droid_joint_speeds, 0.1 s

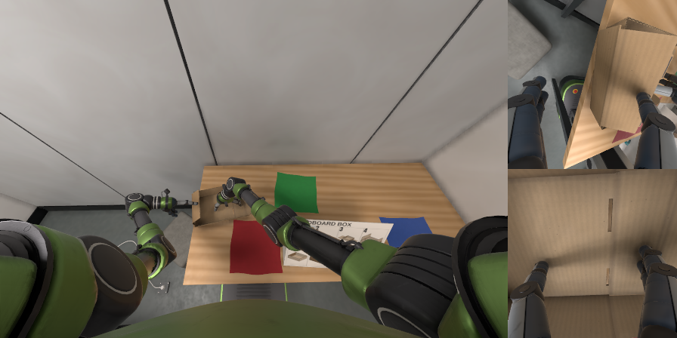R joints -36 30 37 44 -59 90, 483 151 16, 0 -1 -100, 27 -96 1, 126, tips 0 -75 146, 12 74 147, -12 74 147. L joints 44 16 60 59 -111 63, 447 377 75, 11 -46 -88, 20 -86 47, 126, tips 0 75 145, 12 -74 147, -12 -74 147. Torso joints 752. Base. Camera 101 0 967, 56 0 -83, -1 -100 0

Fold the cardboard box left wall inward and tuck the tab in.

[0.00, -0.01, 0.04, -0.01, -0.02, 0.03, 0.07, 0.000, 0.000, 0.000, 0.000, 0.000, 0.000, 0.000, 0.000, 0.000, -0.04, 0.02, -0.08, -0.04, 0.05, -0.07, 0.00, 0.000, 0.000, 0.000, 0.000, 0.000, 0.000, 0.000, 0.000, 0.000, 0.000, 0.000, 0.000, 0.00]
